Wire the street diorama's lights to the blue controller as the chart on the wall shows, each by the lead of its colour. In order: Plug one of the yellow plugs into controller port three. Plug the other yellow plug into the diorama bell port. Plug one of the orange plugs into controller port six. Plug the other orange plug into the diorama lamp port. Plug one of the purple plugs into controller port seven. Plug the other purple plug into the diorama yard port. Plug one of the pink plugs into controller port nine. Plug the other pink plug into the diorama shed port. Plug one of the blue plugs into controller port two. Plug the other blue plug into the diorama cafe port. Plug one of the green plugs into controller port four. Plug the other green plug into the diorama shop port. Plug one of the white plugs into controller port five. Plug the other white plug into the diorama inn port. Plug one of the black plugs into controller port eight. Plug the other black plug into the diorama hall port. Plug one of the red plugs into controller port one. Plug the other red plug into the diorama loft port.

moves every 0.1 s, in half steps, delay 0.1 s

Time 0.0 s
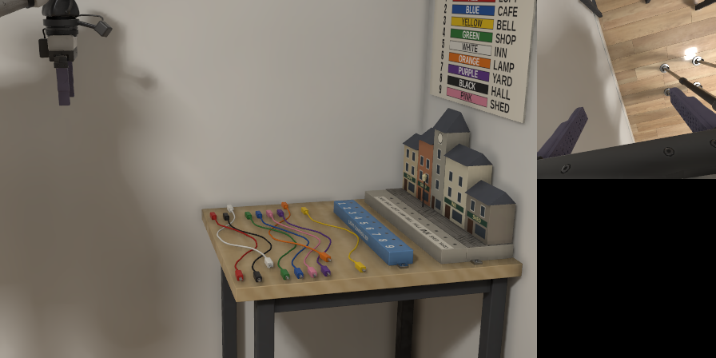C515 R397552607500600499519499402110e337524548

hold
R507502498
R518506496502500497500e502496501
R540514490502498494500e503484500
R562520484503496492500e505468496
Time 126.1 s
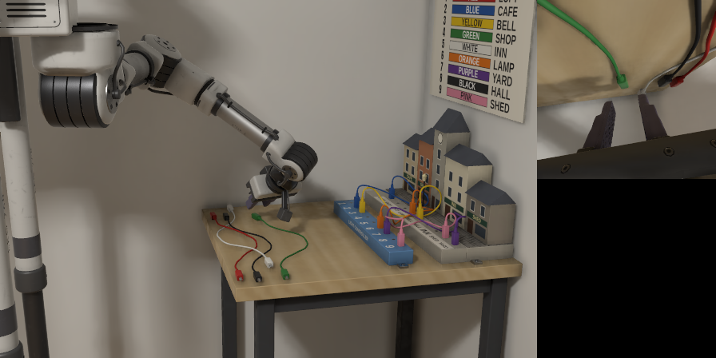C515 R492620648461560570413500451032e442533617

R501522498
R499522497
R499522497
hold
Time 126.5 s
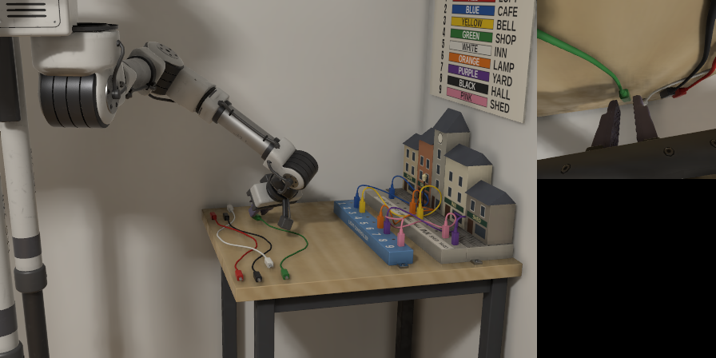C515 R492624648460561569413500450019e442536617

R500504500
hold
R500500500500500500481
hold
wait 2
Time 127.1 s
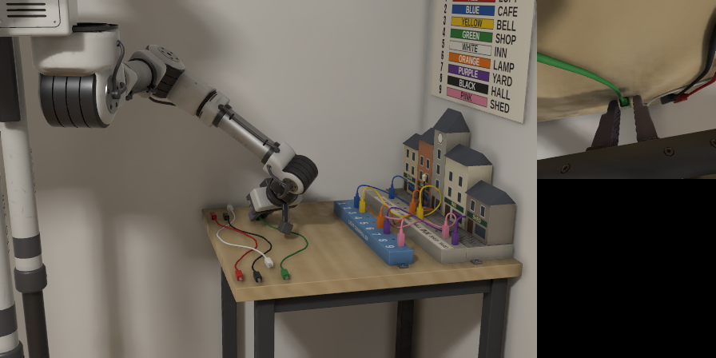C515 R492626648460561569413500450018e443538616

hold
hold
hold
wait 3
R502470501497496493500
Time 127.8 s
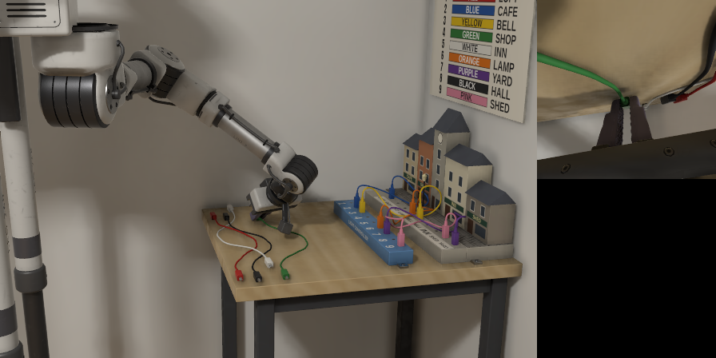C515 R492626648460561569413500450011e443538616

R507442500494490484500
R525436490487480472500
R548444481482474462500
R561460476481472456500e484496502
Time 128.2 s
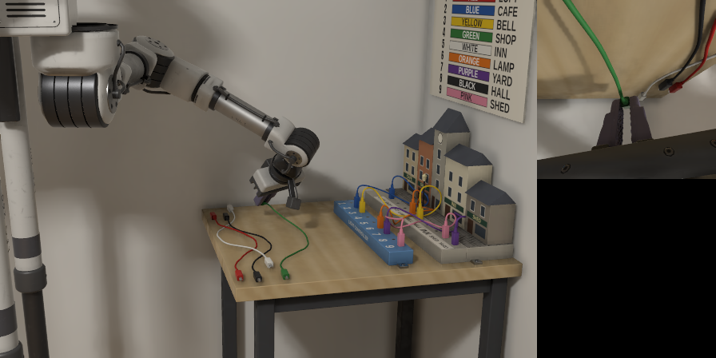C515 R496615646464571560420509441011e438533617

R566472472481472456500e494506501
R567480470481472456500e494518501
R569482471479472455500e494522501
R566482472479472455500
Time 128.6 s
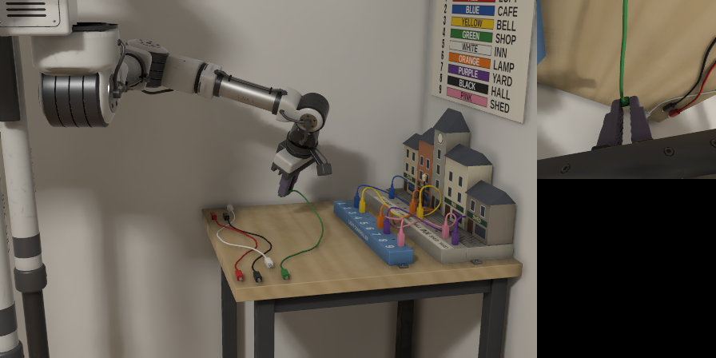C515 R511610640479588543440523424011e436534618

R566480472482470455500
R565484471482470455500
R565484471481472456500
R564484472479474455500
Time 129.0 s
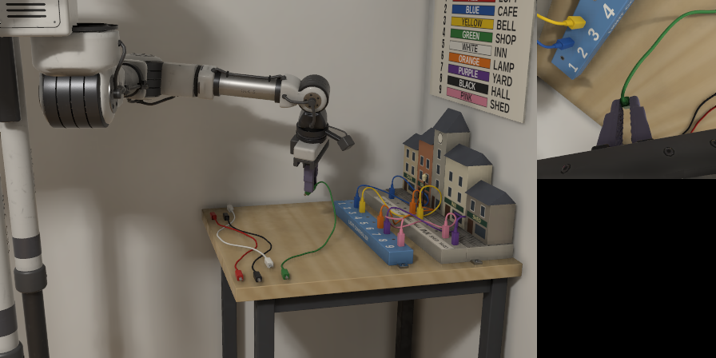C515 R525606633503596527467526409011e434540618

R564484472480472454500e482536498
R564486475482472455500
R564492480481472456500
R566500491479472455500
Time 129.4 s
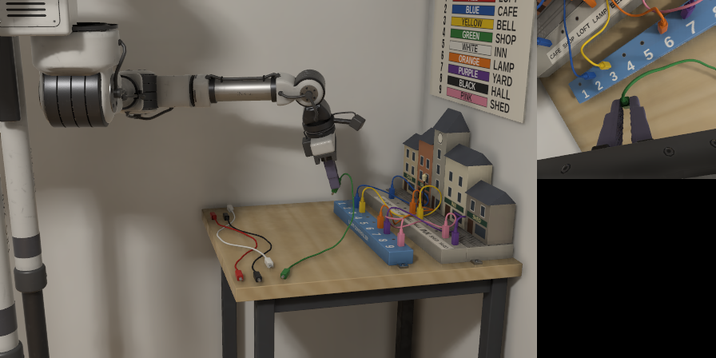C515 R539603628530594516494519402011e431548617

R567508503481472456500
R562522512483474460500e498562484
R553534514487478465500e499560483
R532540509493488478500e500546486
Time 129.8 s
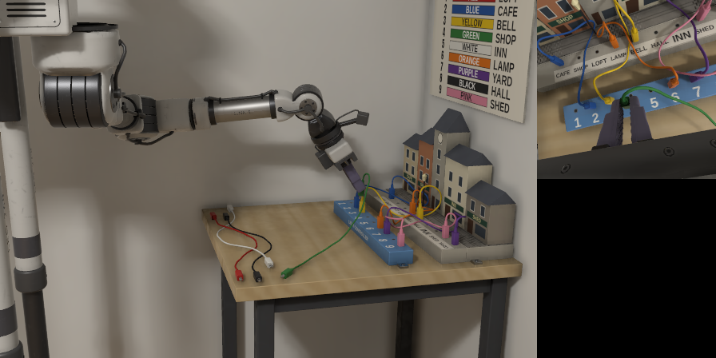C515 R553606628554583512518503402011e431562615

R513540506
R502524501
R500508500
hold
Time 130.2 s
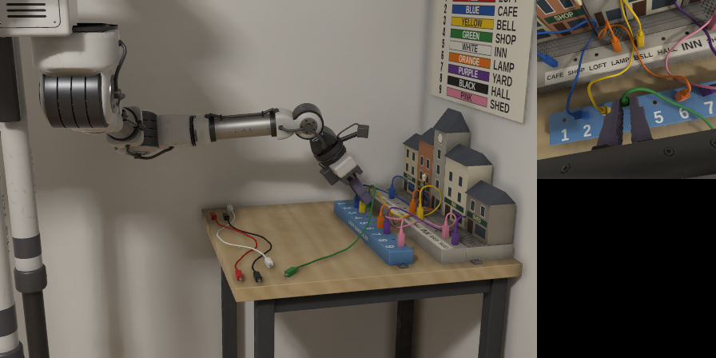C515 R556612629559580513521500402011e431569612

hold
hold
hold
hold
R498508496
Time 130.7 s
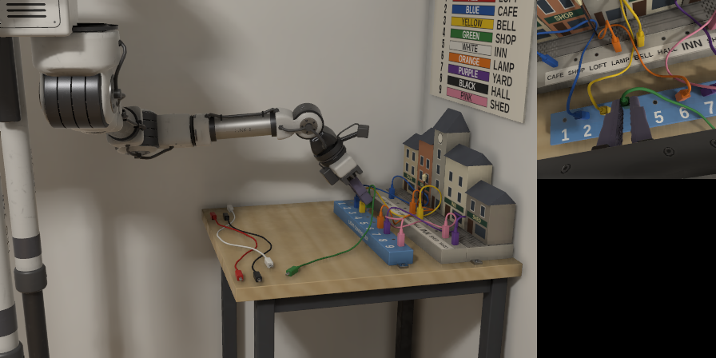C515 R556612629559580513521500402011e431569612

R497516493
R498520496
R499520497
R500520500
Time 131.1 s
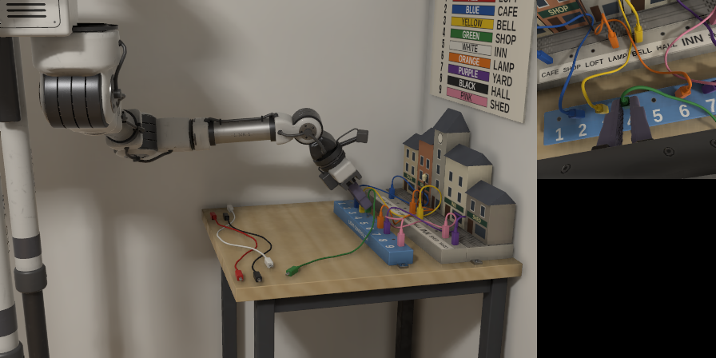C515 R555615628559580513521500402011e431570612

R500520500
R500524500
R500530500
hold
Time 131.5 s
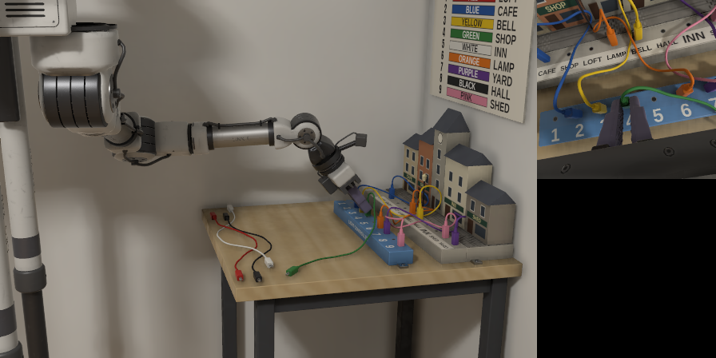C515 R555617628560579513521500402011e430572611

R500524500
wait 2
R500512500
R500504500499500504510
R500502500
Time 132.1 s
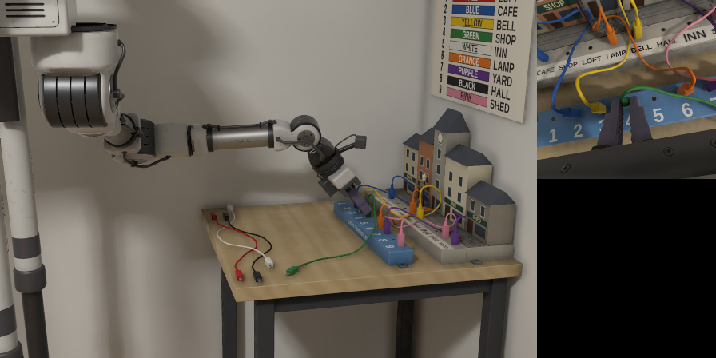C515 R555618628560579513521500402011e430573611

hold
hold
hold
hold
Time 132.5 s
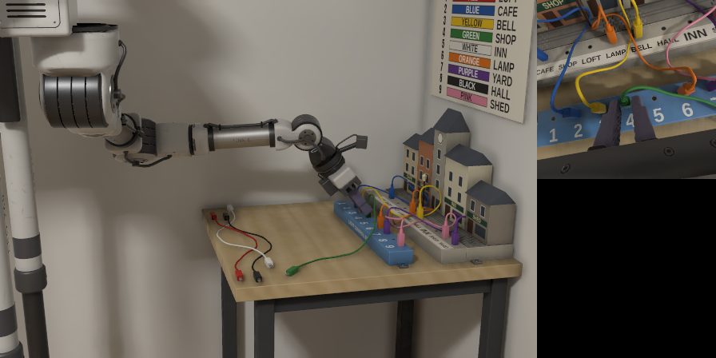C515 R555618628559580513521500402021e431573611

R498494499
R483478496e484486506
R467458492499498502500e472476510
R454444486491494511500e474464514
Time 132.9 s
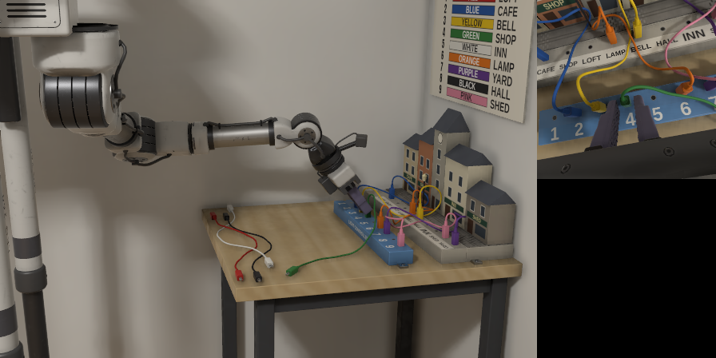C515 R554616628559580513521500402021e429571611

R449442479483490522511
R448456463476486532500
R448472444473482537500
R453490433471480541500
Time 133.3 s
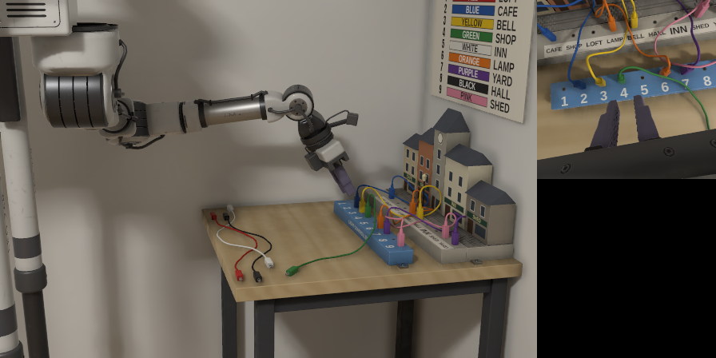C515 R543605623546588508529493404021e426563614

R457504427471480541500e537474505
R461512424469482540500e537482503
R461512424469482540500
R463512425468480541500
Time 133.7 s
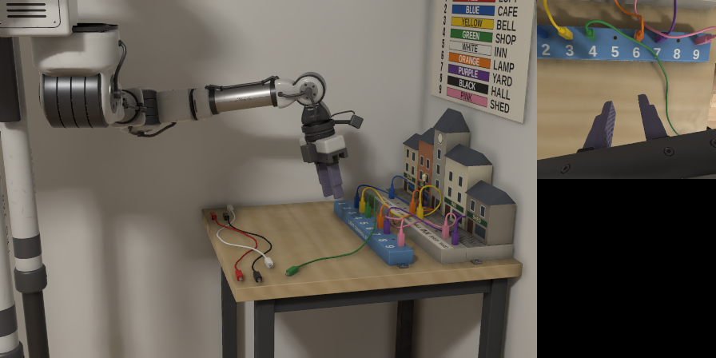C515 R534605608519598493545485412032e433557616

R463512425470480542500
R463512425471482541500
R463512425469482540500e527498496
R463512428469480540500e523490498
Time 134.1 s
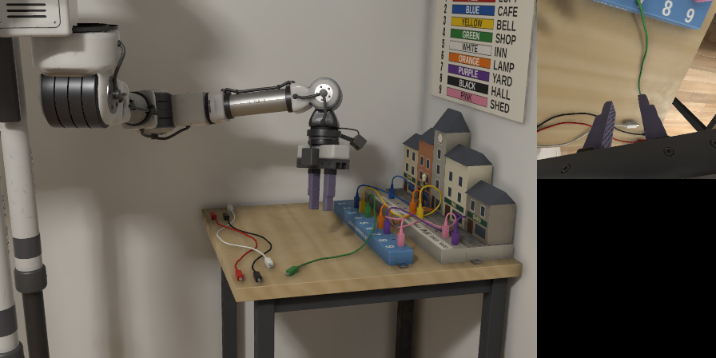C515 R525607592492596472562483424032e440559614

R465512429471480541500e520488499
R465520429471482541500e517498497
R467526433470482538500e513522492
R470536440470482538500e510544485
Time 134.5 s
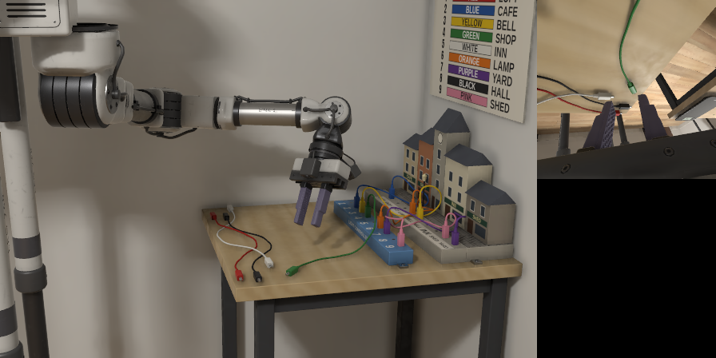C515 R518610577471582450577489437032e445558614

R475542447471482536500e509550482
R480538461480486527500
R488528475489492517500
R494514487
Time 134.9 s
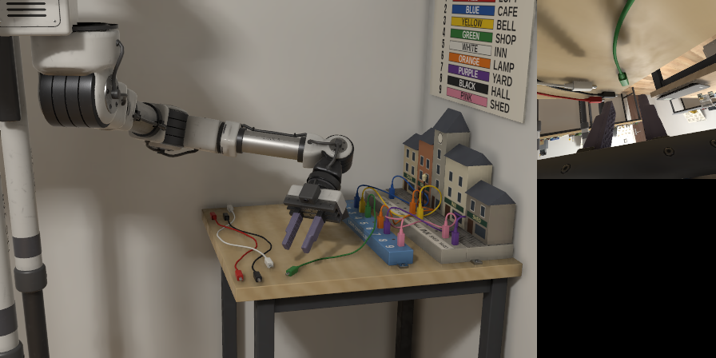C515 R512618566460561432586499449032e446567610

hold
R500500500498500499500
hold
R500502500500500500487
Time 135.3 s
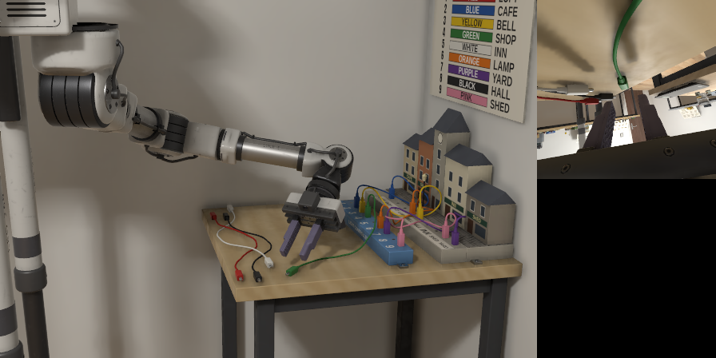C515 R511620564459559430587500450032e446569610

R500510500
R500518500501502498500
R500522500502504497500
R501524498504504498500
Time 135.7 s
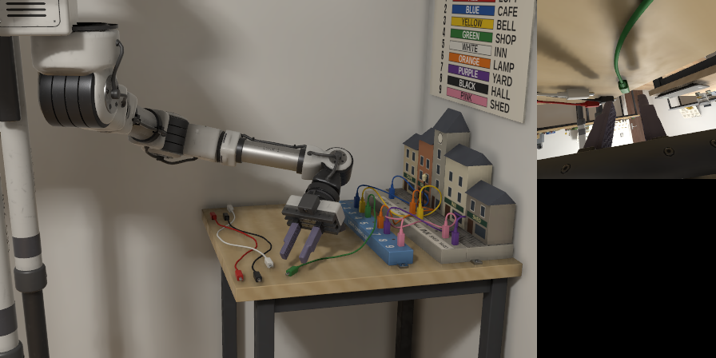C515 R511622564459559430586500450023e447570609

R501524498
R500520500
R500512500
hold
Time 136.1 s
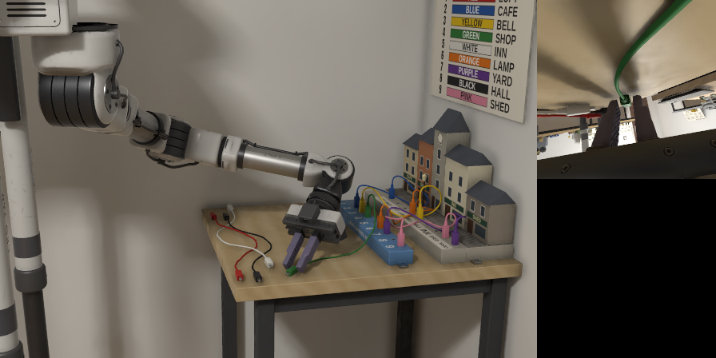C515 R511626564459560432585500448019e448571608

hold
R500502500500500500481
hold
hold
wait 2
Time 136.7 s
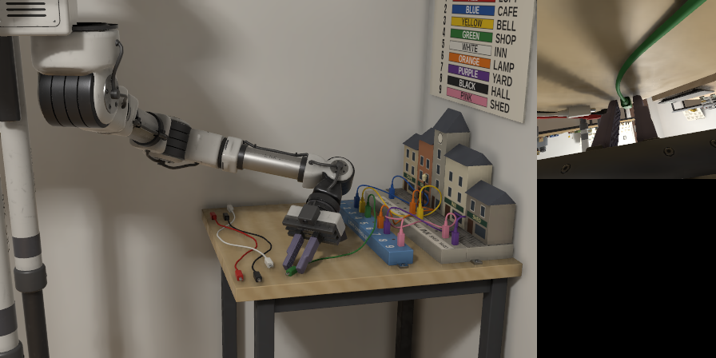C515 R511627564458560432585500448017e448572608

hold
hold
hold
R503470499503502495500
R507438504507504490500
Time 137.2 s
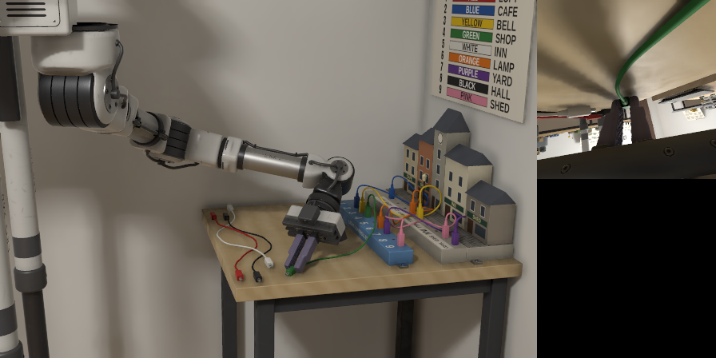C515 R511626564459560432585500448011e448572608

R525422528514508483500e507446519
R545424551517512478500e525432516
R563434565519514474500e532436509
R568446571519514472500e538440504
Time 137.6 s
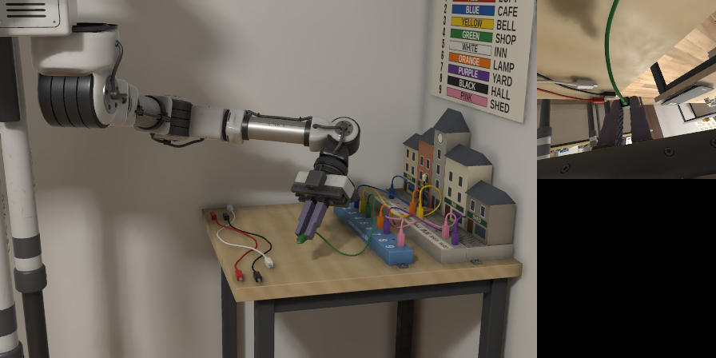C515 R518610571464572441581494442011e449561611

R569450574519514472500
R569452574520514473500
R567452573521512471500
R567452573521512471500
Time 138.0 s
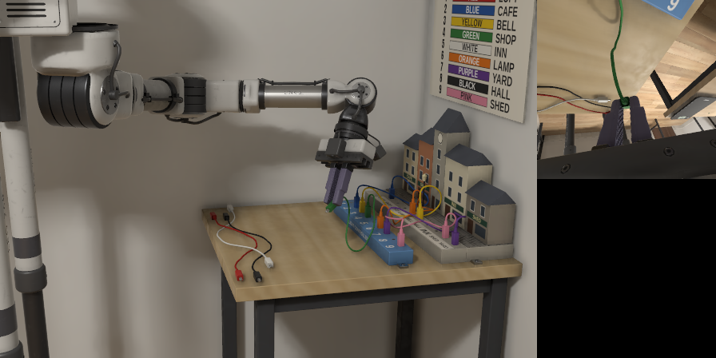C515 R533599587475586456572487432011e457549611

R567452573521514471500e526452493
R569452574520514473500e528450490
R569456574520512473500
R571458571521512471500
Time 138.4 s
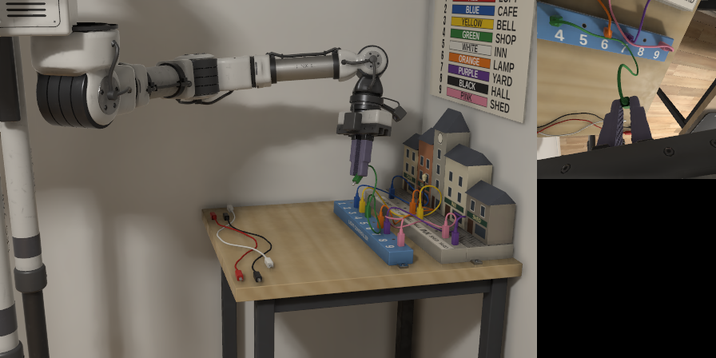C515 R548589603490595471562483423011e463539610

R575464568521514471500
R578470568521514471500
R581476565521514471500e539476478
R580480567521512471500
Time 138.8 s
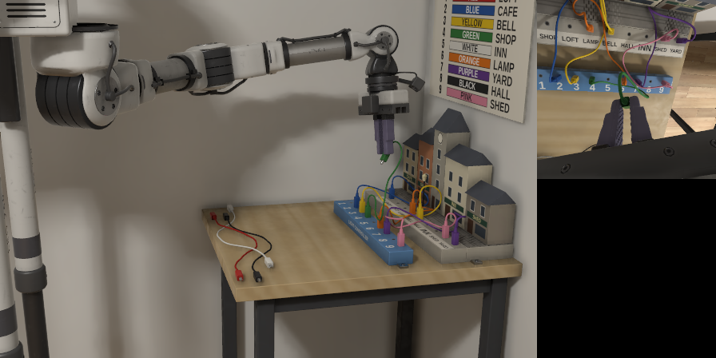C515 R564581617508599486550483415011e471534606

R567488577521512471500
R550498588521512471500
R528508600521512471500
R508518604520514473500
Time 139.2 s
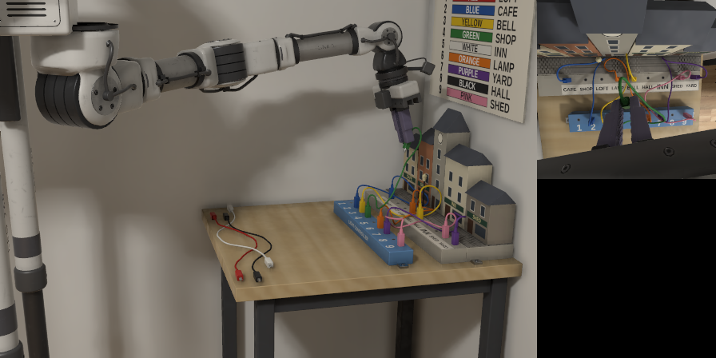C515 R577578634528596499538488408011e477532602

R498534602521514471500e464530526
R497552592520512470500
R498580561520512470500
R500602529520512473500
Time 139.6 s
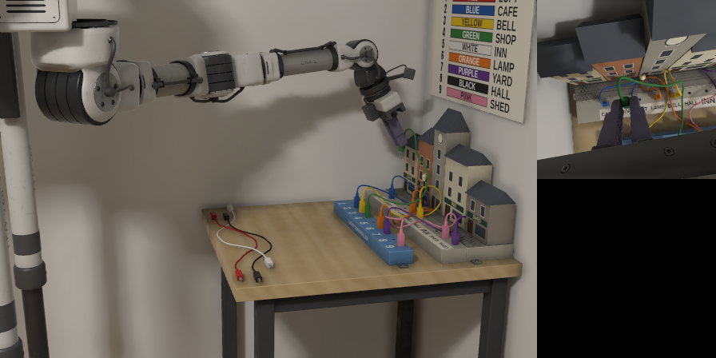C515 R577586654548587509527495404011e471538605

R500606507515508481500e454576515
R500598500507504490500e480556501
R501576498e497538493
R501548498e507524493
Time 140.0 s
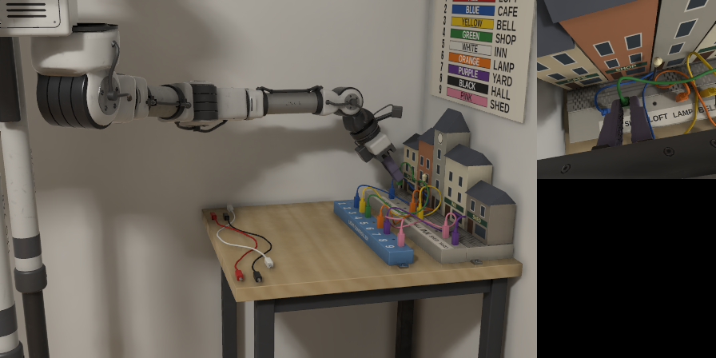C515 R578608656558580513521501402011e463553608

R498524499e502512497
Re500502500
hold
R500500500
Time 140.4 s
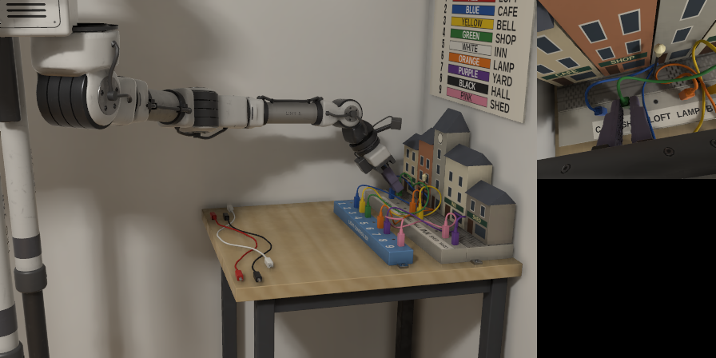C515 R577612656558580513521501402011e463557607

hold
R500506500
R497512501
R497516501
R499518502
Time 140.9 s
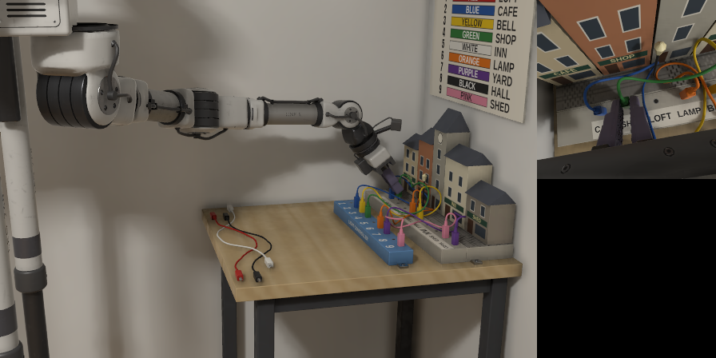C515 R577614656558580513521500402011e463557607

R500520500
R500522500
R500528500500500500500
R500532500
